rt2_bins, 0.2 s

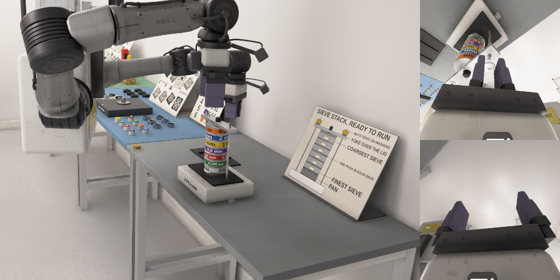R 386 -470 483, 0 0 -100, 0 -100 0, 94. L 535 91 300, 0 0 -100, -54 -84 0, 21. Base. Camera 245 -1536 721, 13 95 -30, 99 -12 5

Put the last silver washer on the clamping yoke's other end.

0 128 128 128 128 128 128 0 127 128 119 128 128 128 223 128 128 128
